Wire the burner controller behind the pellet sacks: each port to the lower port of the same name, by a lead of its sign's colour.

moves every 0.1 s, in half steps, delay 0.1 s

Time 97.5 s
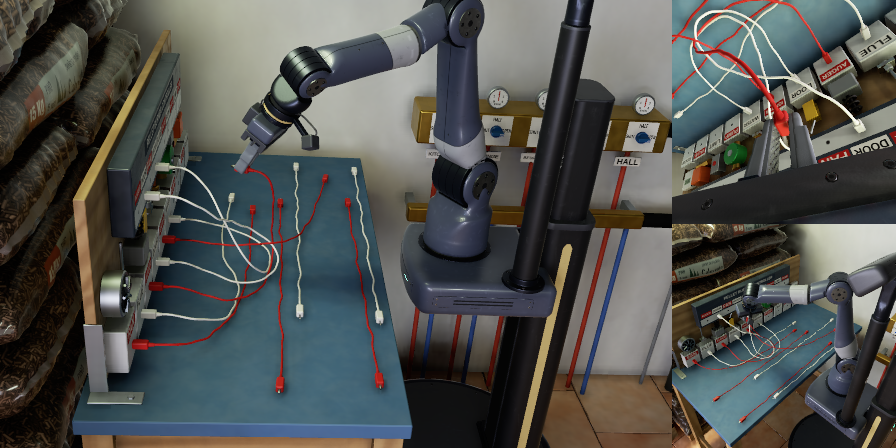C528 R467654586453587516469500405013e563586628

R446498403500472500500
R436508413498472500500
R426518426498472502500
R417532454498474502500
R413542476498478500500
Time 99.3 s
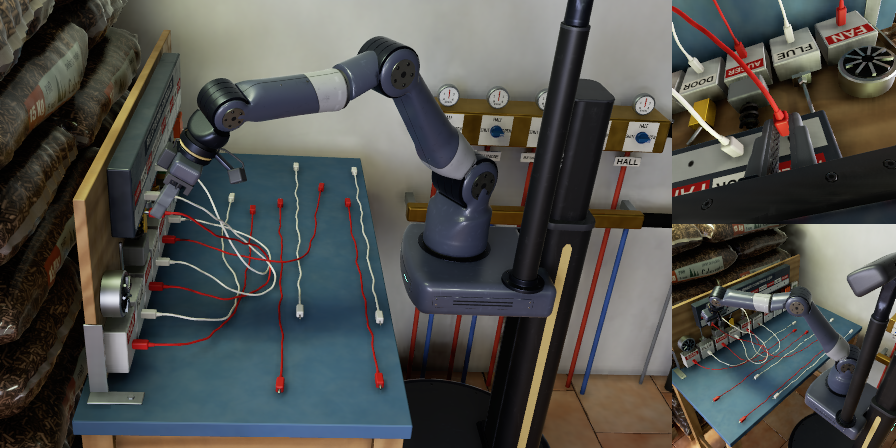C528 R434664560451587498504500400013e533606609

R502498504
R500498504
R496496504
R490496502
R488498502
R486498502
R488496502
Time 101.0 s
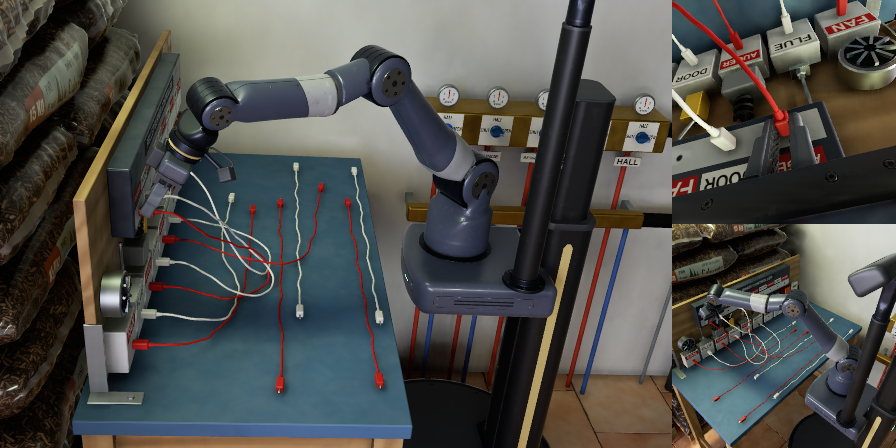C528 R430664559451587498505500400013e529610607

R506498506
hold
hold
R506498506502502498515
hold
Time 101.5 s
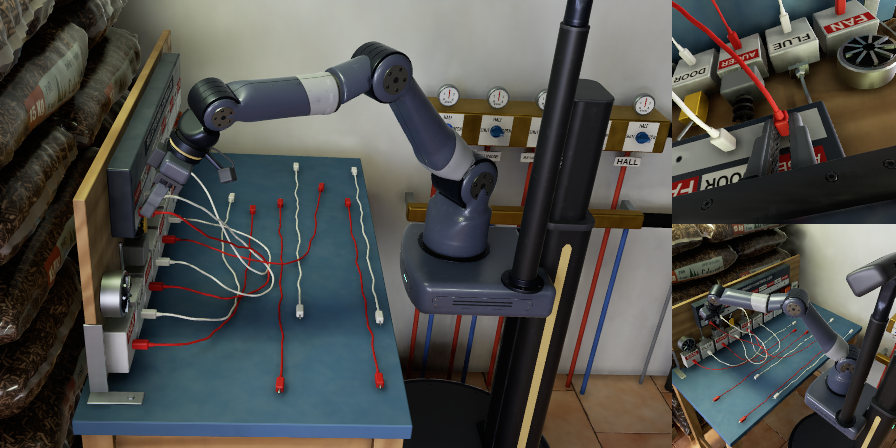C528 R430664559450587497505499400013e530609608

R504496504
hold
R504494502
R516472510500502500500
R531444521500506500500
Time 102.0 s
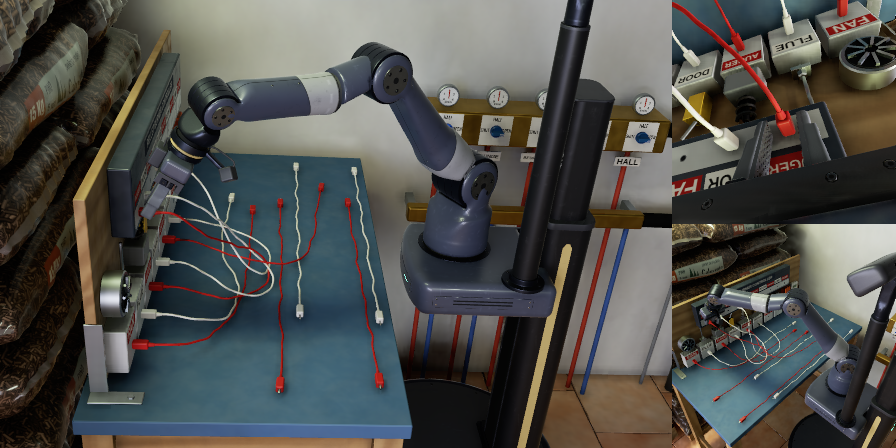C528 R430664560451587498504500400028e530609608

R537432545500514502500
R534434571500522502500
R530448591500528502500
R528466603500530500500
R527484607500532500500
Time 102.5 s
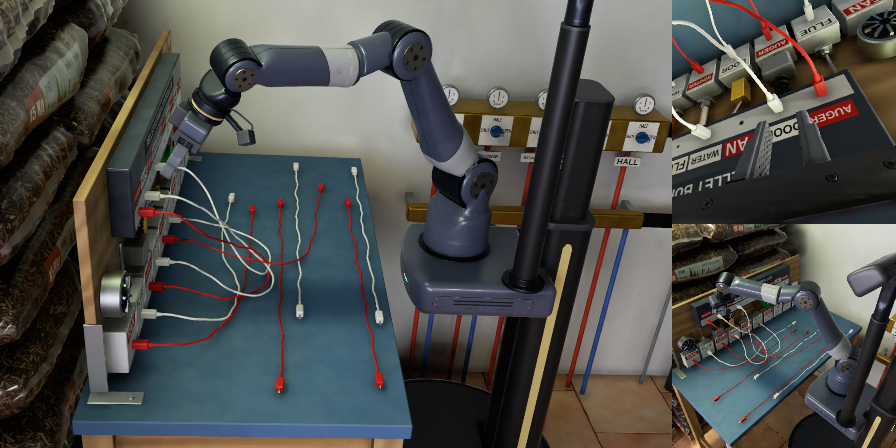C528 R438649574450586506488500401028e540599616

R525500607500532500500
R527510607500532500500
R527514607500530500500
R529518607500530500500
R528522605500532500500
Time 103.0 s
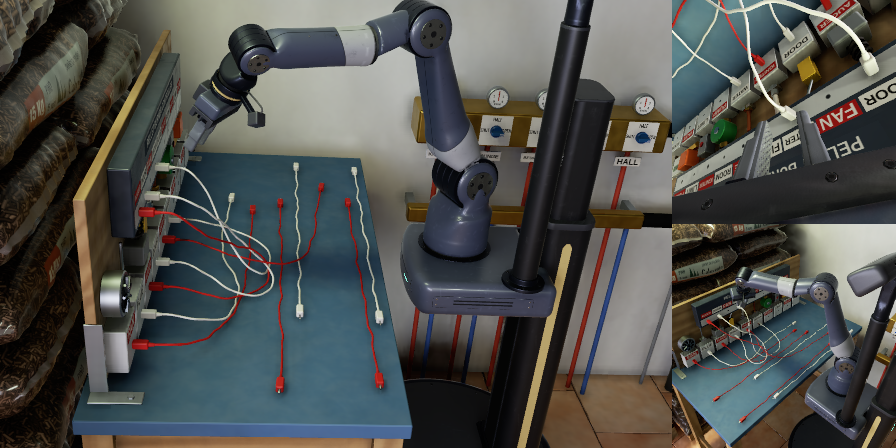C528 R445649603454586520460500408028e549591627

R526532599502532500500
R524544597500532500500
R524554591500532498500
R524560589500532498500
R524566583500530500500
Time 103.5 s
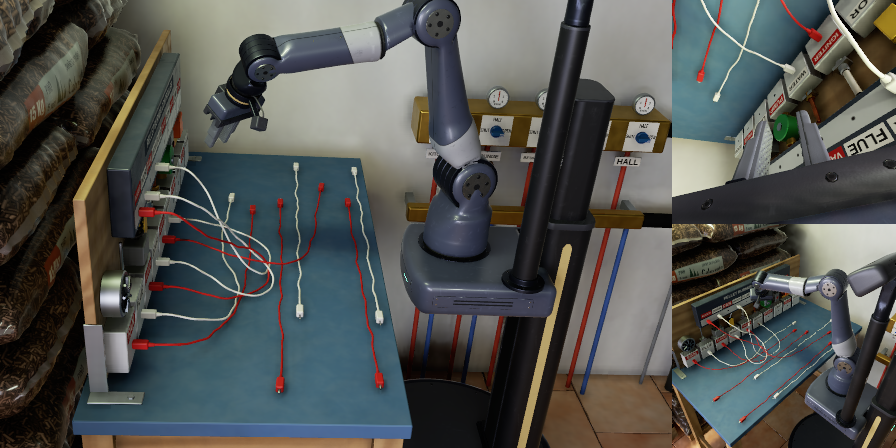C528 R452660631462586533434500425028e554588634

R522566580500530500500
R522570578500532500500
R524574577500532500500
R524574575500530500500
R522572576500530500500
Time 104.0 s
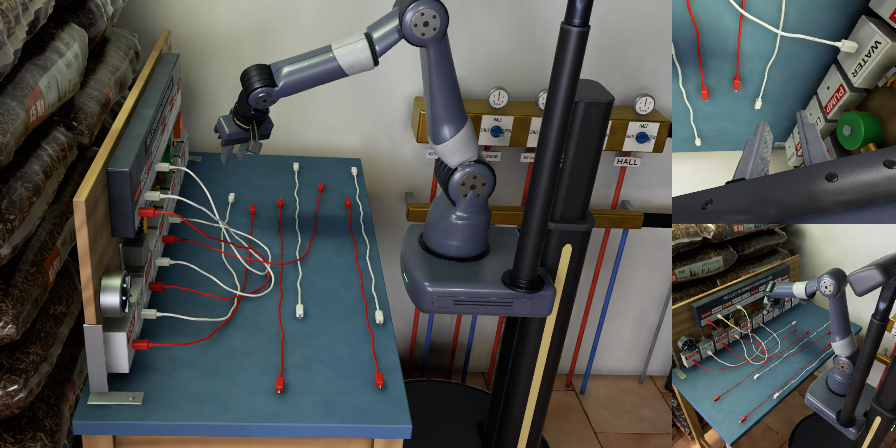C528 R458679653474587543415500448028e549590638

R522574574500530500500
R522576574500530500500
R522576572500530500500
R520576568500528500500
R517568556500522500500
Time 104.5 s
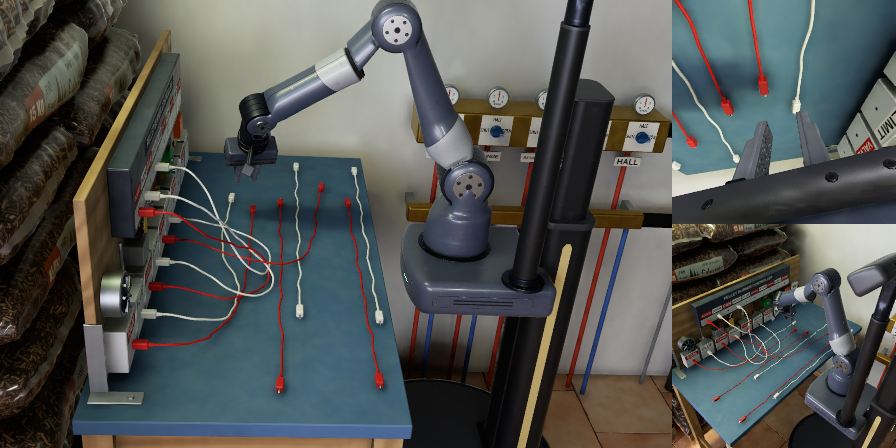C528 R464700673487587548403500474028e537596644

R513558540500516500500
R508532520500508500500
R504508506
hold
hold
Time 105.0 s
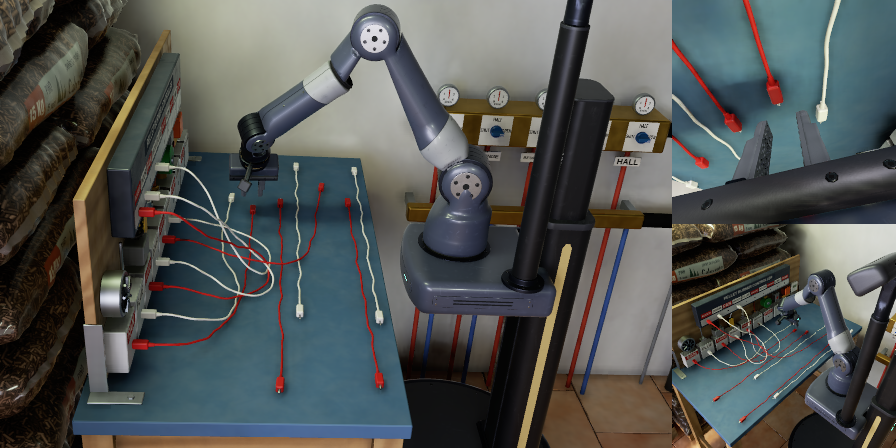C528 R466712682494587549401500487028e530601648

hold
hold
hold
R500500498
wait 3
R504510502500506500494
R506522500500512500500
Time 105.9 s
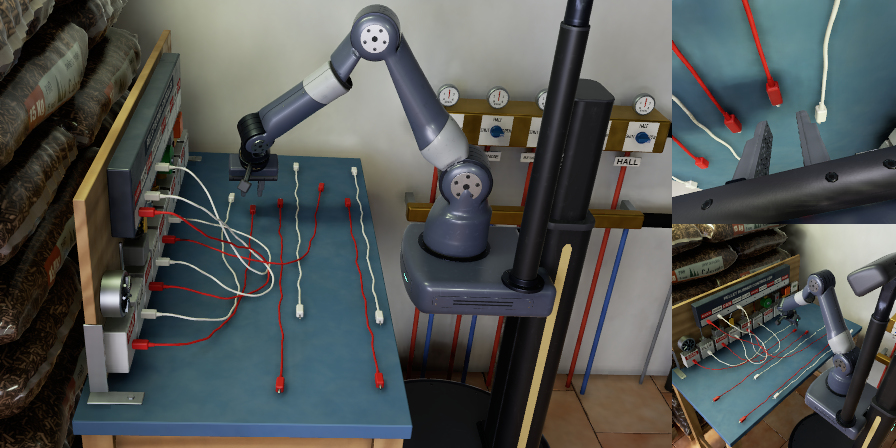C528 R466712682493587549401500487028e530601648

R506532500500512500500
R504536500500508500500
R502532500500504500500
R502526500
R502516500
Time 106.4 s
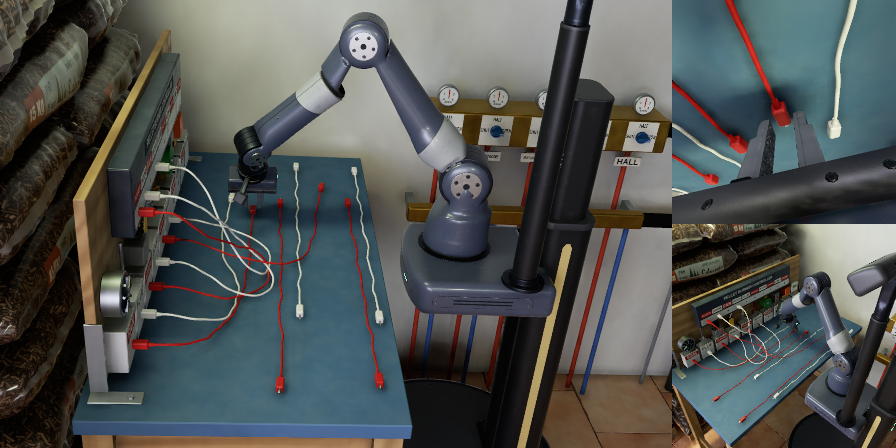C528 R467721682498587550400501495022e524606648

hold
hold
R502498502500500500478
hold
hold
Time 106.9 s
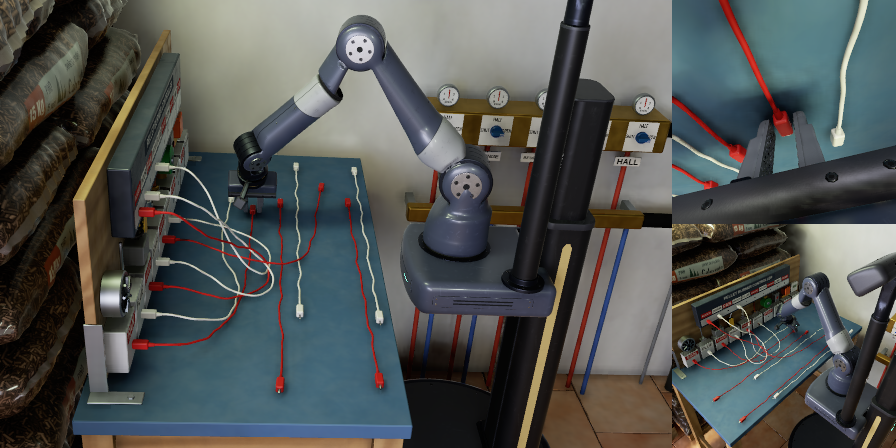C528 R467723682498587550400501495020e523607648

hold
hold
hold
R502466498500498500500
R502430496500494500500
R502408490500484500500
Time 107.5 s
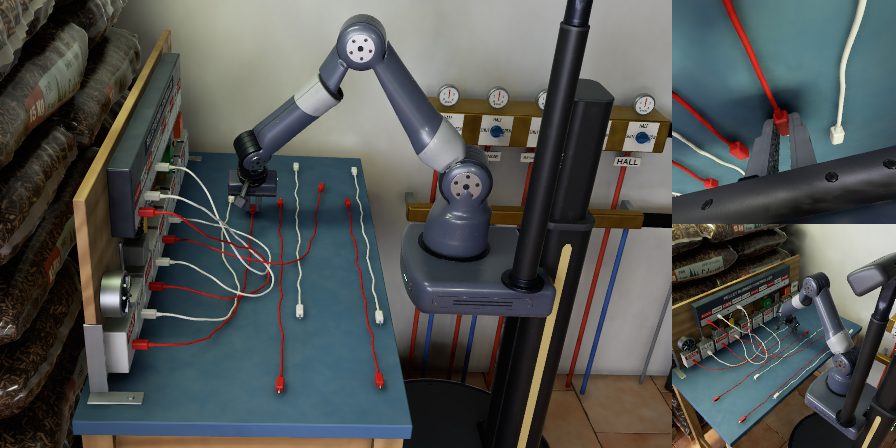C528 R467720682498587550400501494013e524605648

R502402480500474500500
R501408462500466500500
R503418446500464500500
R502424432500462500500
R502426424500462500500
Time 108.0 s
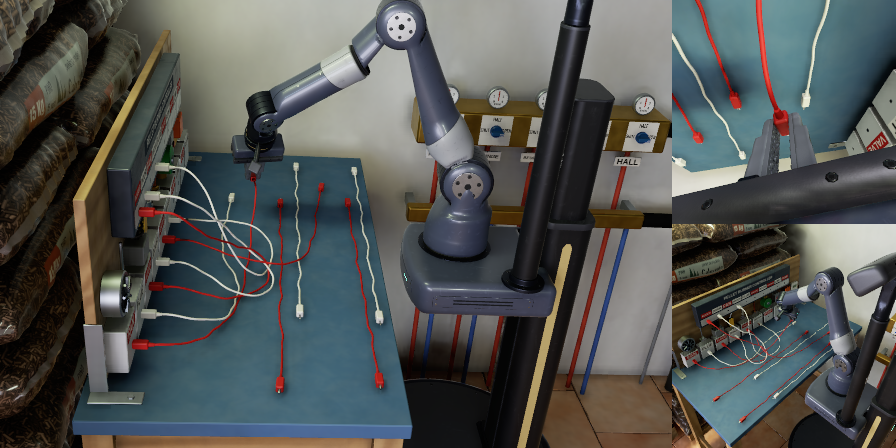C528 R467696673485587548405500469013e543593644

R502428418500462500500
R504432416500464500500
R504436414498464500500
R504436412498464500500
R502438412500464500500
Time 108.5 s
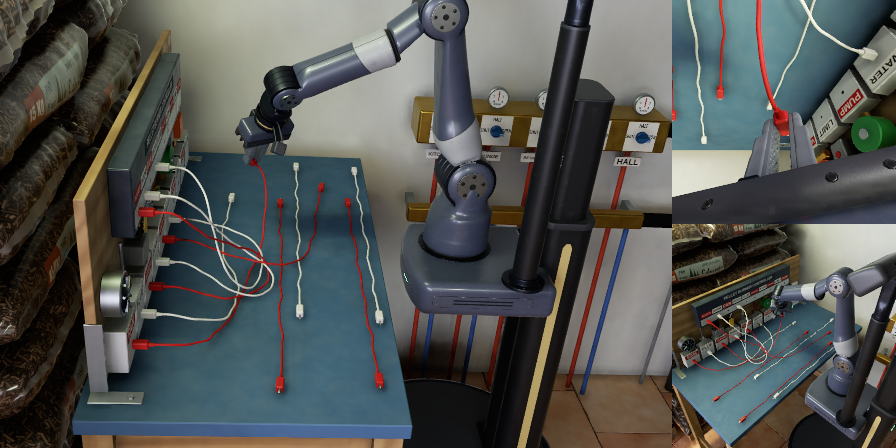C528 R468676650469587539422500437013e560586639

R498440410500462500500
R496442410498464500500
R492444408498464500500
R484448406500462500500
R476456407500462500500
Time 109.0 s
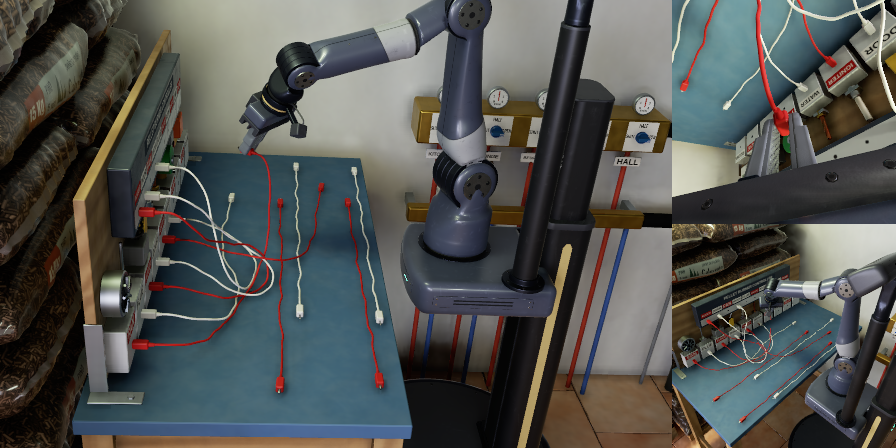C528 R467660625457587526448500414013e569584637

R462470407498462500500
R448482409498462500500
R434500422500464500500
R424514434500464502500
R415534452498466502500
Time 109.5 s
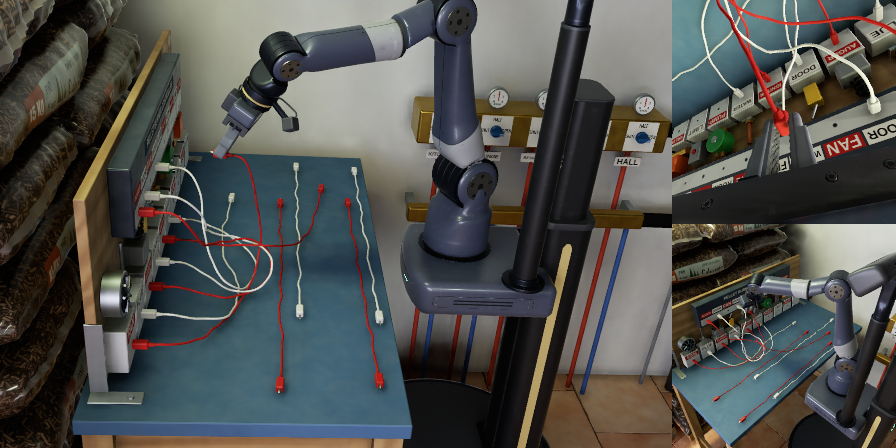C528 R455653600451587509482500402013e559587631

R413546474498472500500
R424544488498482500500
R444528497498492502500
R472514503500496502500
R492504504
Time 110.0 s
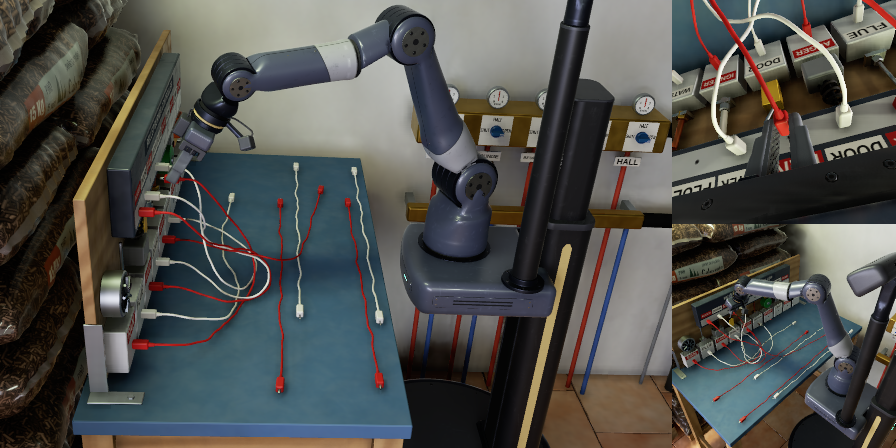C528 R434663591451587497504499400013e540596625

hold
hold
hold
hold
R504498504
hold
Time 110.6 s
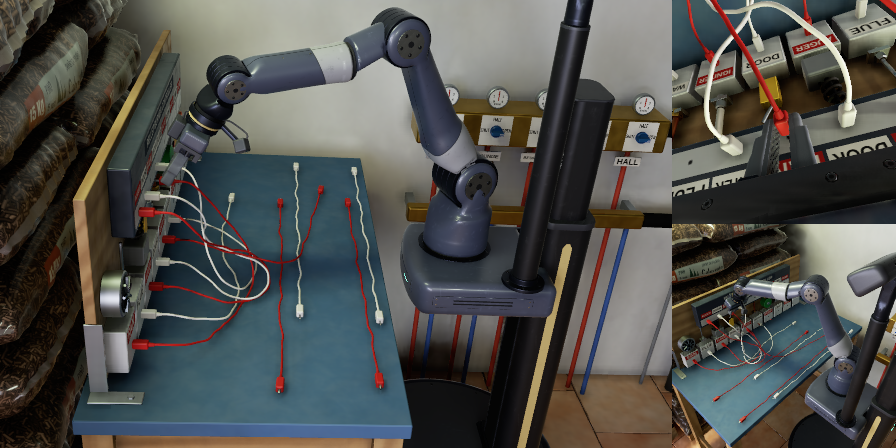C528 R433664591450587497504500400013e539597625

hold
hold
R496498502
R490498502
R486500502
R486498502
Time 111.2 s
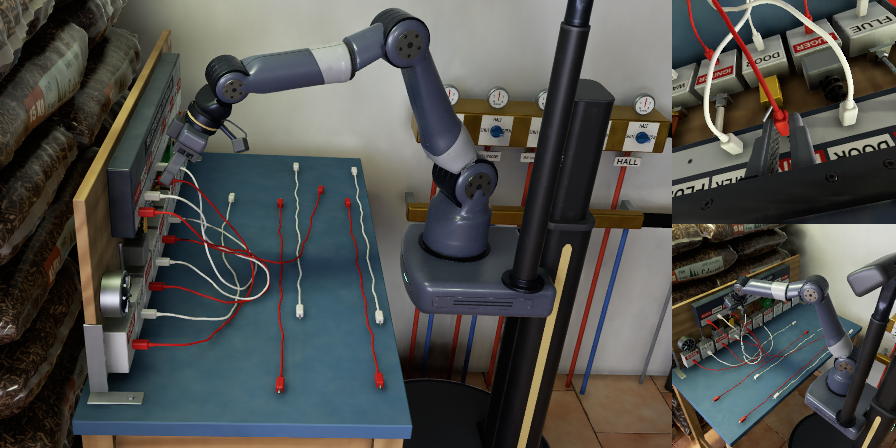C528 R432664592450587497504500400013e538597625

R488496500
R486496502
R482496502
R476494503500502506500
R472496503500502508500
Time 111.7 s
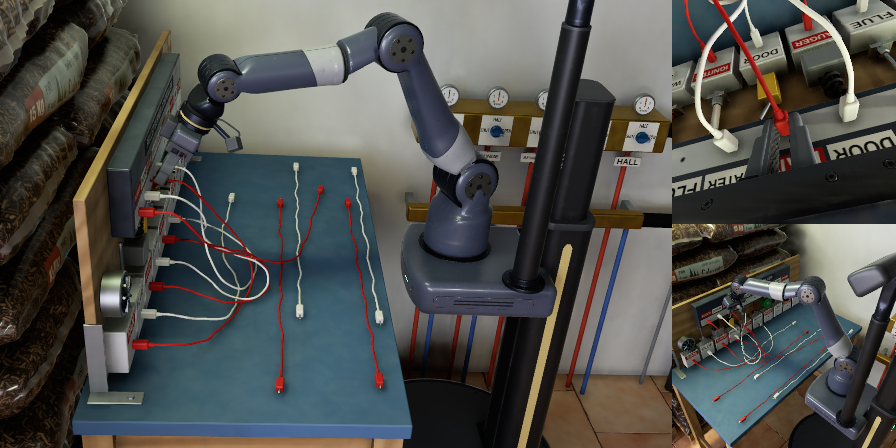C528 R429664591452588497505500400013e535599624

R474496503498500510500
R474496503
R476496503
R484496502500500506500
R494498504500500504500
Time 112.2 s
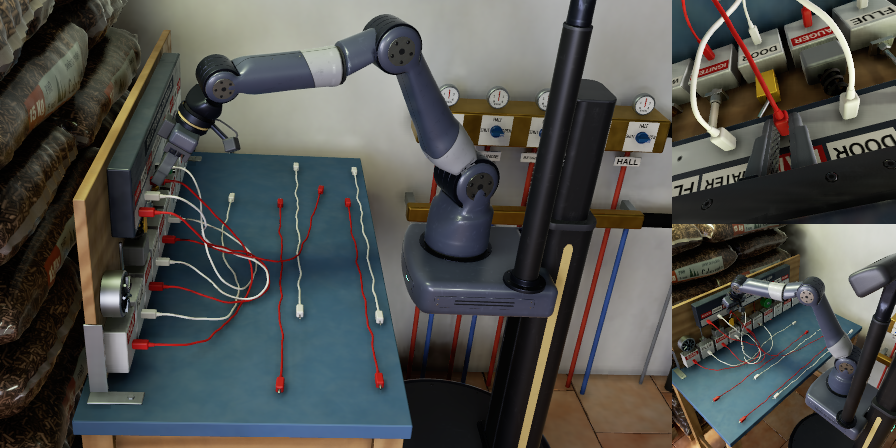C528 R428664591451587497504499400013e534600624

R500498504500502502500
R504498504
hold
R502498504500500500500
hold
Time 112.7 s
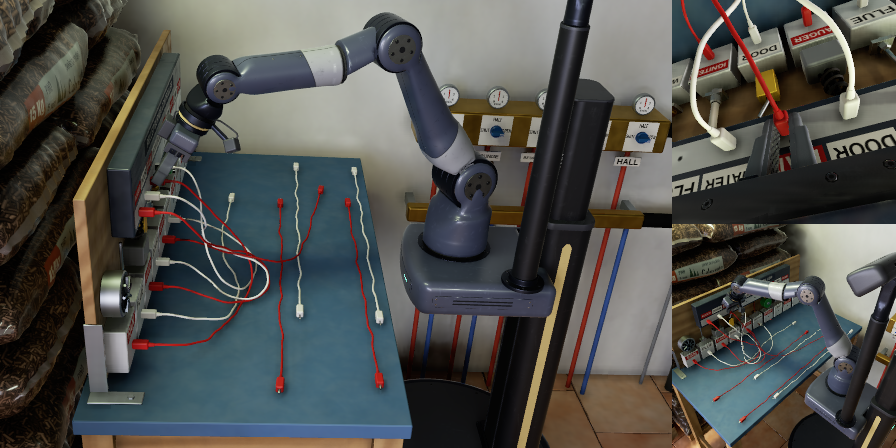C528 R428664591451587497504500400013e536599624

hold
R504498504500500500515
hold
hold
hold
R504494502
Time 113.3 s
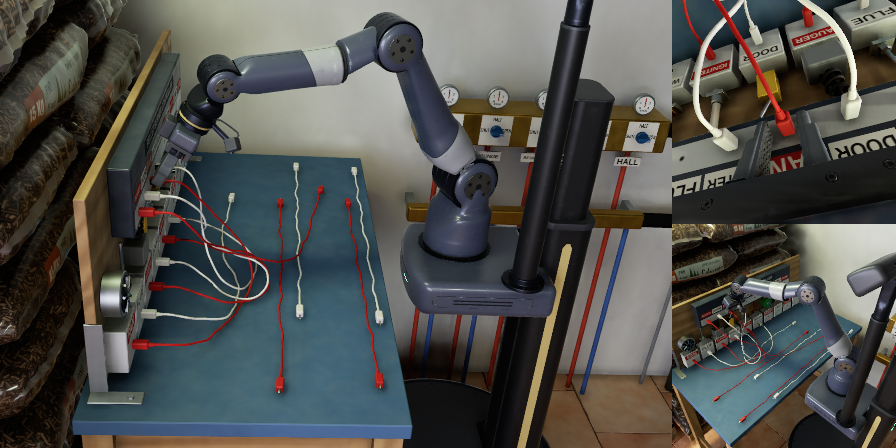C528 R429664592451587497504499400028e536599624

R516470510500504500500
R528444519500508500500
R533432543500518500500
R528434567500528500500
R522454582500534500500
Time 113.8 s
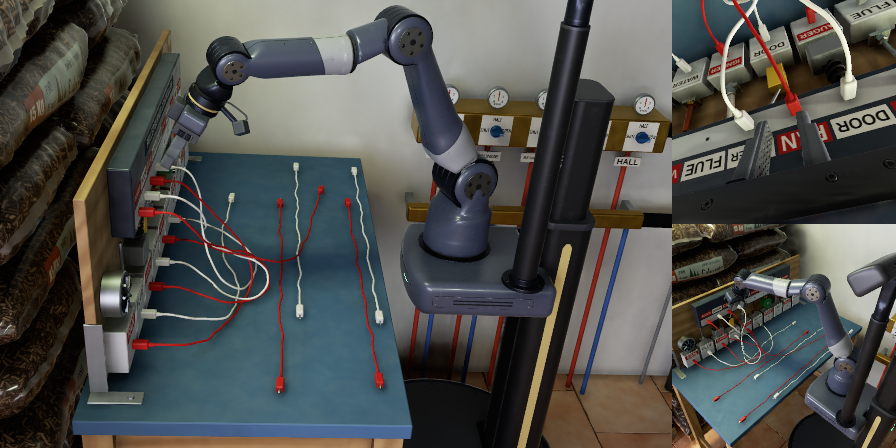C528 R433654596451587501497500400028e541595626

R518476590500538500500
R516504592500538500500
R516524592500538500500
R516538590502536500500
R516550586502536500500
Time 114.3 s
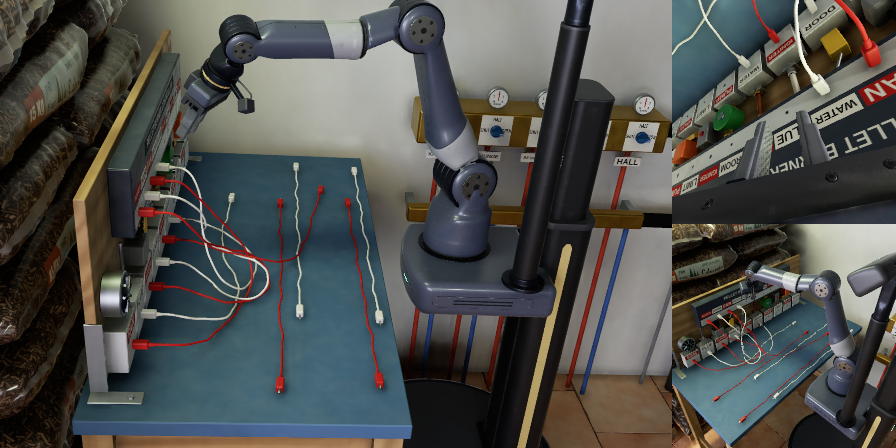C528 R438651620454587518463499407028e547591633

R516558584500538500500
R516558582500538500500
R516560580500536500500
R516562582500536500500
R516560580500538500500
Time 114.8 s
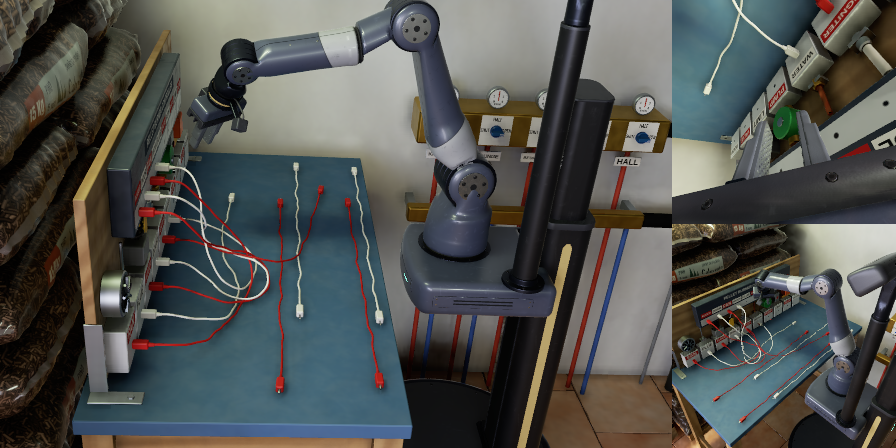C528 R442666643463587533433500426028e544592637

R518560580500538500500
R518558578502536500500
R518560580500536498500
R516560580500536500500
R516560578500538500500
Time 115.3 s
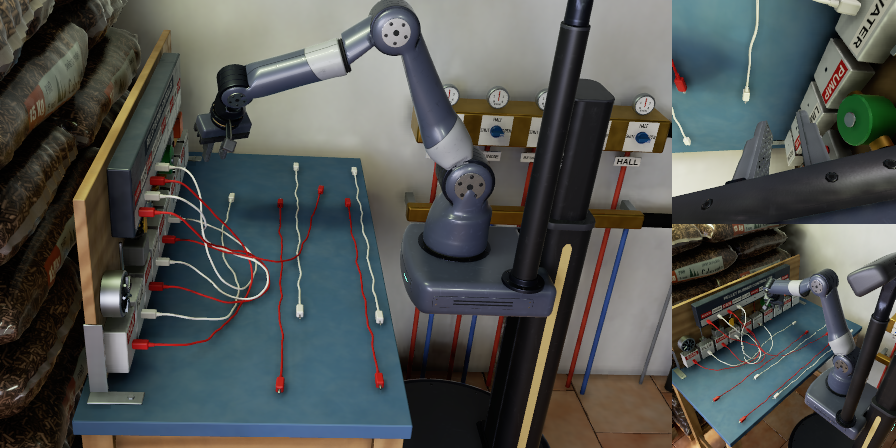C528 R446684665478587544411500454028e536596642

R518562578500538500500
R518562576500536500500
R518564576502536500500
R518566574502534500500
R515560560500528500500
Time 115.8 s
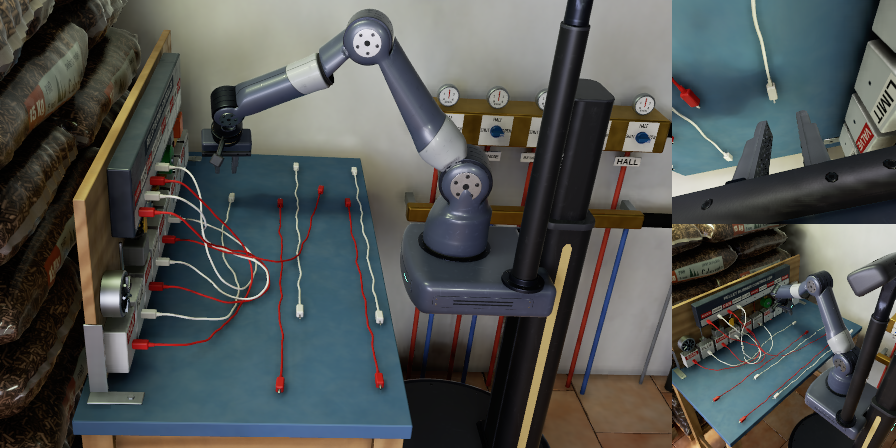C528 R451701686495587549401501488028e525605650

R511552546500522500500
R507530524500512502500
hold
R502498500500500500500
hold
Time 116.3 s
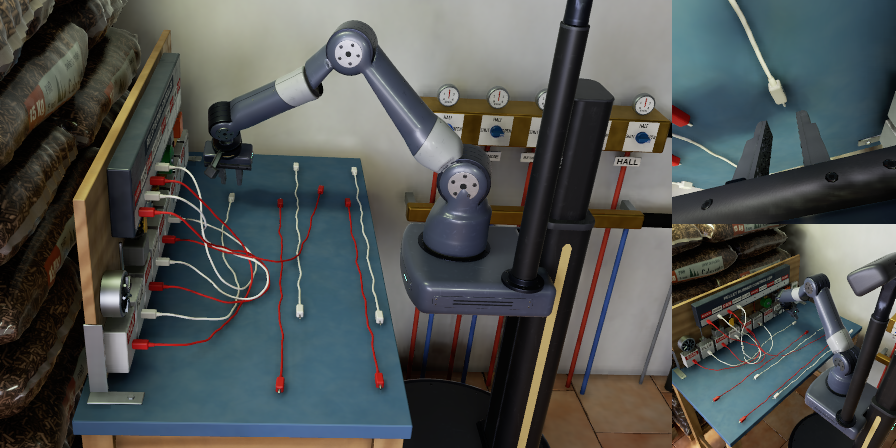C528 R453712697503587549400500505028e519611655

R502498500
hold
hold
R502498498
hold
R502498498
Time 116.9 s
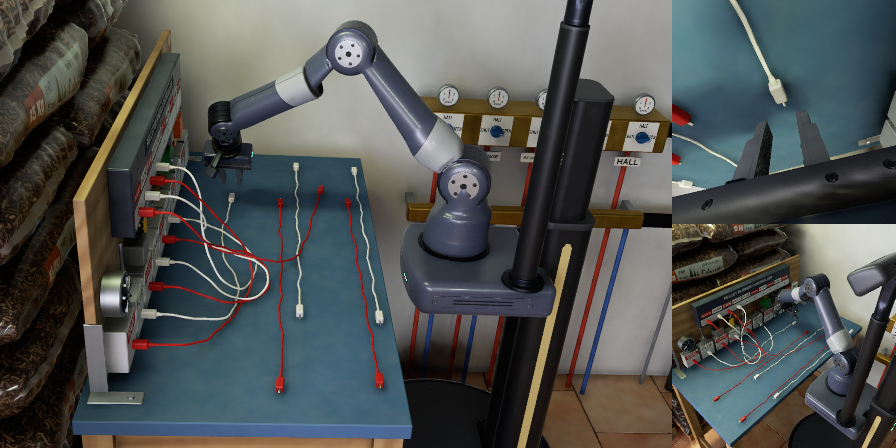C528 R453712696503587549400501505028e519611655

hold
hold
hold
R502522502500494500494
R500546502500490502500
R500550502500492502500
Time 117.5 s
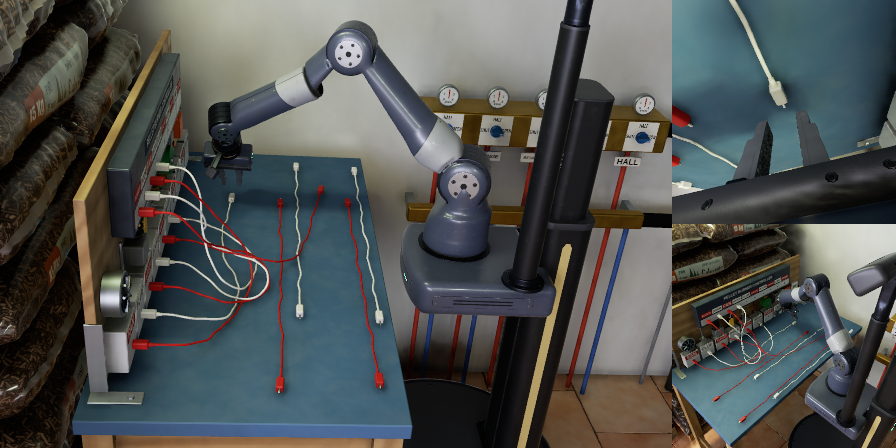C528 R453714696502587549400501503023e518612655

R502540500
R502524500
R502506500
hold
R502498500500500500478
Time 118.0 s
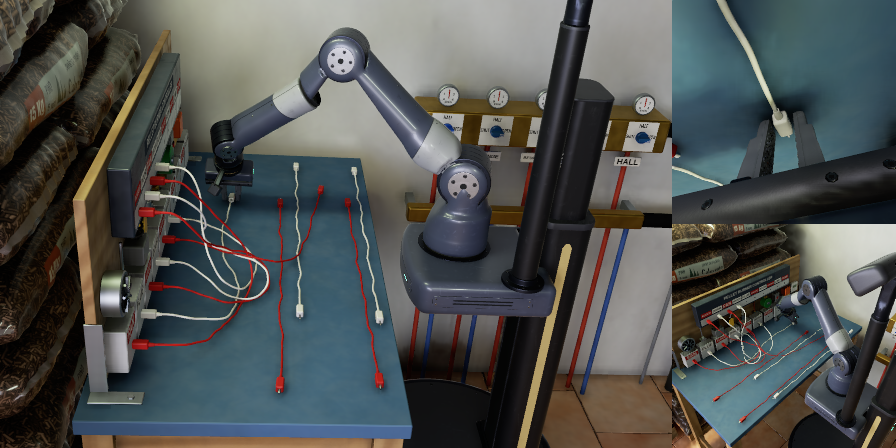C528 R453723696500587550400500500022e515615656

hold
hold
hold
hold
hold
R502466500500496500500
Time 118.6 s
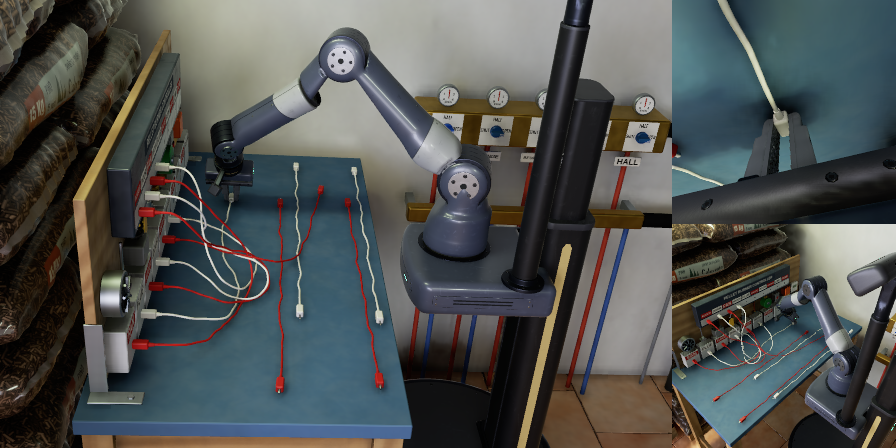C528 R453723696500587550400500500013e515615656

R502432500500492500500
R500412498500480500500
R498412496500470500500
R498420490500466500500
R500432484502464500500
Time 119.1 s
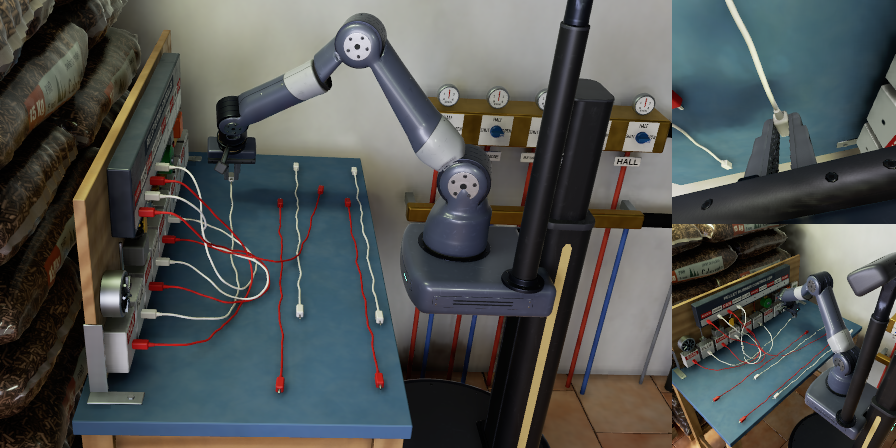C528 R452707696493587549401500485013e525606654

R499440472502464500500
R499444460500464500500
R499446450498464500500
R501448442500464500500
R500452436500464498500
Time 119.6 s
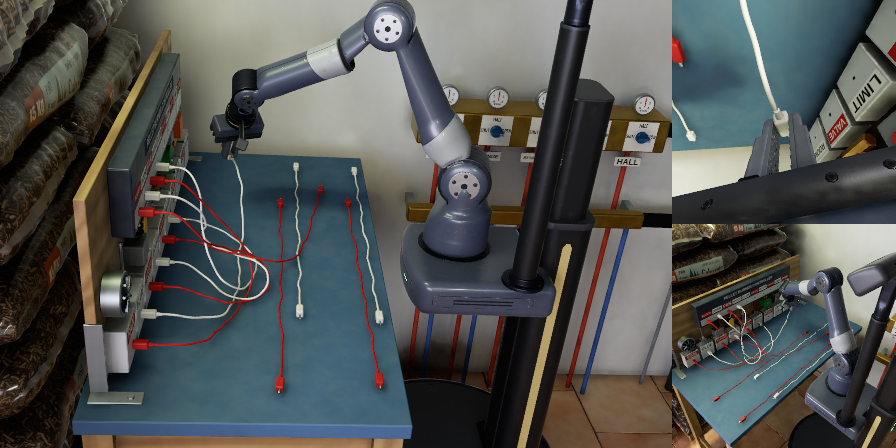C528 R451690687476587544412500452013e538596650

R498452432500464500500
R500452428500462500500
R500454428498462500500
R498456430498464500500
R498458430500464500500
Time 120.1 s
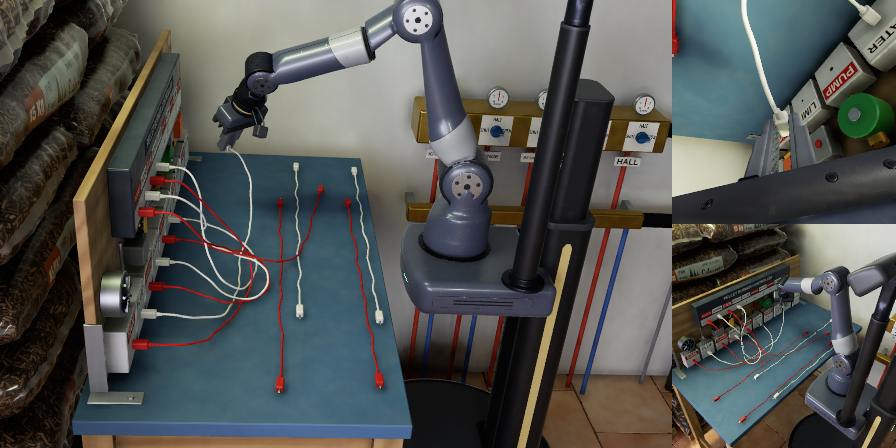C528 R451677668462587533435500424013e550589645

R498458428500464498500
R498460428500464498500
R492464430498464500500
R486468428498464500500
R476476427500464500500
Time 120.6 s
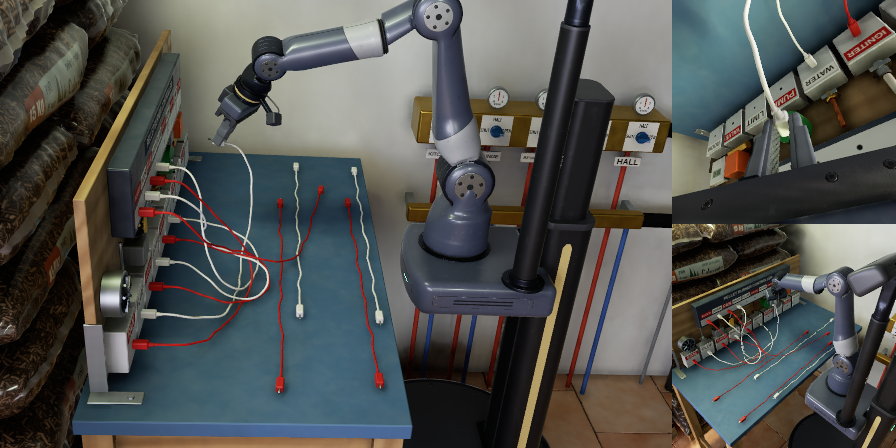C528 R450666648454587518464501407013e557587641

R468484425500462500500
R456494427498464500500
R444500431498468500500
R441510449500476500500
R451514475500486500500
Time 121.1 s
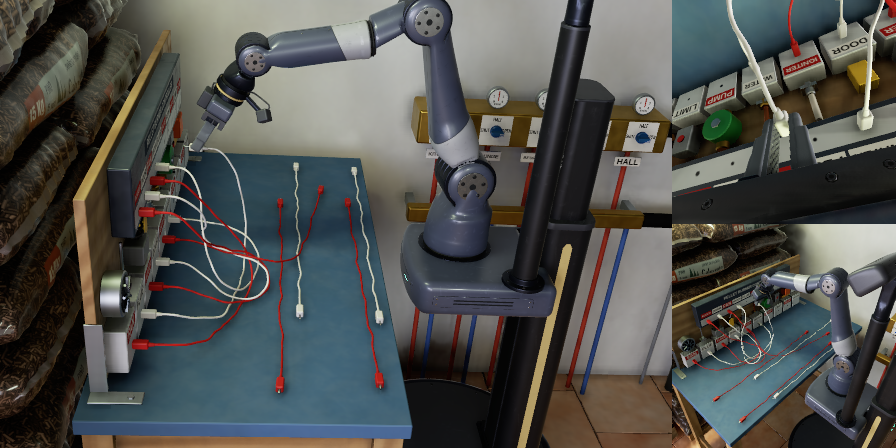C528 R439662627451587501498500400013e549590638

R474508491498494502500
hold
R502498502
hold
hold
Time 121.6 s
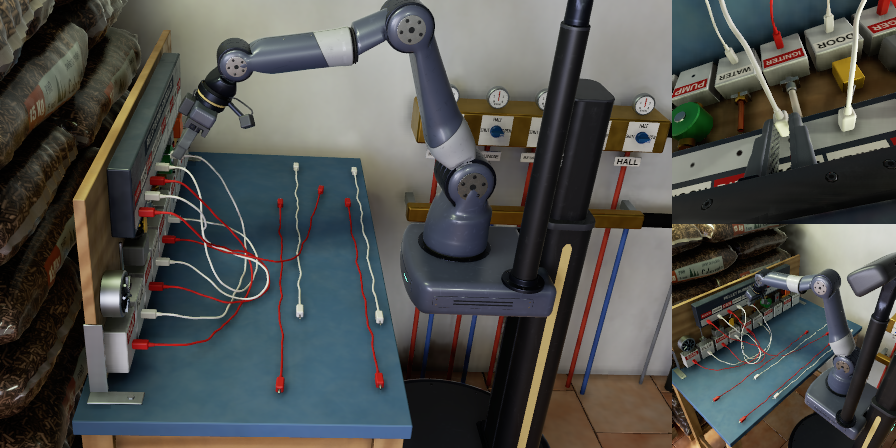C528 R432665623451587498504500400013e543593637

hold
hold
R502500504
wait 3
R496496500
R492494500
R488496500
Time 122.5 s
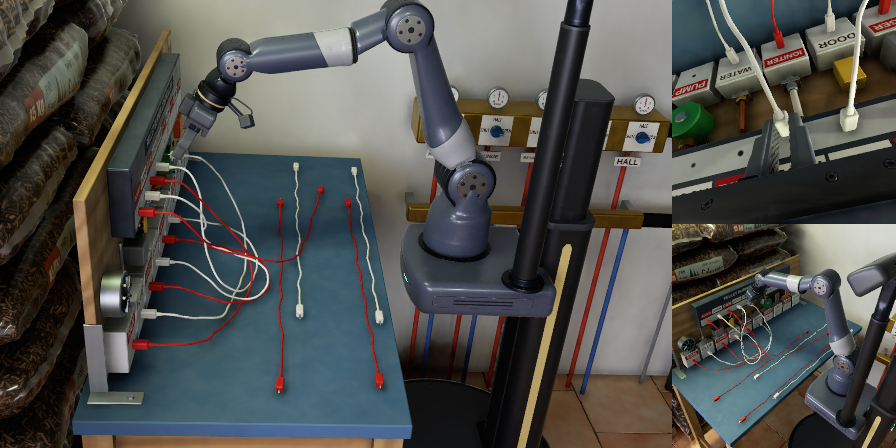C528 R432665624451587498504500400013e542593637

R486496502
R482498502
R478494501
R478494501500500504500
R478494501500500508500
